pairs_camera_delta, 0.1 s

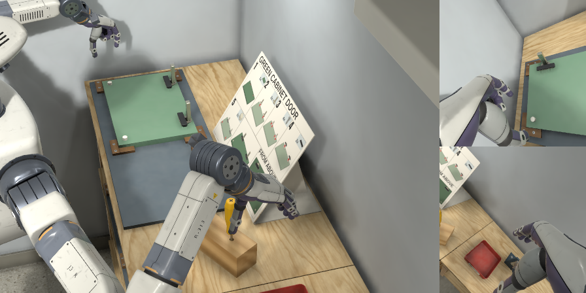R 77 140 1417, 0 79 61, 86 -32 40, 96, tips 15 -12 123, 21 106 124, 4 106 125, -13 107 122, -28 104 102. L -358 -309 2266, 1 79 62, -70 44 -56, 47, tips 15 -4 124, 15 -89 125, 6 -43 74, -10 -40 66, -22 -39 60. Base. Camera 1328, 0 -79 -61

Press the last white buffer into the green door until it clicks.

R: position x=+0 y=+0 z=+0 | L: position x=-1 y=+2 z=-10 rotation rx=-0.2 ry=+0.0 rz=+0.2 grip=+1 thumb thumb_x=+0 thumb_y=+0 thumb_z=+0 index index_x=+0 index_y=+0 index_z=+0 middle middle_x=+0 middle_y=+0 middle_z=+0 ring ring_x=+0 ring_y=+0 ring_z=-1 little little_x=+0 little_y=+0 little_z=+0 | base forward=+0 left=+0 turn_left=+0.0
